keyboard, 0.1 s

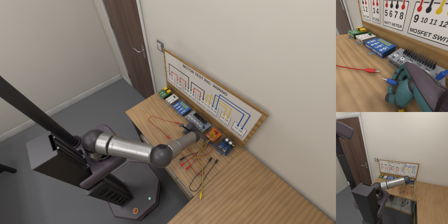R 64 1045 609, -41 88 25, 50 -1 87, 8, tips 18 30 106, 18 64 107, 7 43 74, -10 39 65, -22 39 60. Base. Camera 1862, -6 80 60, 100 7 0

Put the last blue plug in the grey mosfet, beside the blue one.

> x6
